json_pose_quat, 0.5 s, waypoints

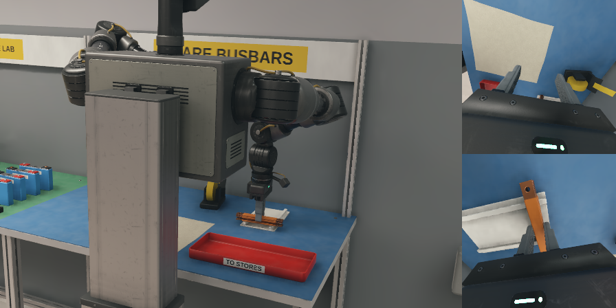R 493 -104 918, 1 0 -100, -100 -4 -1, 20. L 420 201 1093, 0 0 -100, 100 0 0, 70. Base. Camera -1039 -588 1514, 91 35 -23, 37 -93 4
{"right": {"position": [0.493, -0.104, 0.918], "rotation": [0.002, -0.721, 0.693, -0.002], "gripper": 0.020}, "left": {"position": [0.420, 0.201, 1.093], "rotation": [0.003, -0.707, -0.707, 0.000], "gripper": 0.070}, "base": [0.000, 0.000, 0.000]}

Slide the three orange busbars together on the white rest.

{"right": {"position": [0.493, -0.104, 0.912], "rotation": [0.000, -0.720, 0.693, -0.003], "gripper": 0.036}, "left": {"position": [0.419, 0.202, 1.092]}}
